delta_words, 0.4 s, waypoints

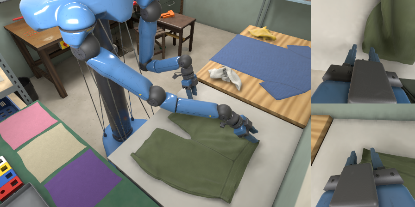R 459 844 574, 77 62 -17, -28 8 -96, 44. L 196 856 883, 24 94 -25, -63 -5 -78, 39. Base. Camera 1047, -2 72 69, 100 3 0

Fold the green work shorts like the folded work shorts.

R right 11 down 21 near 3 ccw 1 tipright 1 close 1 L right 5 down 18 near 11 tipaway 1 tipright 1 close 1 B500500500
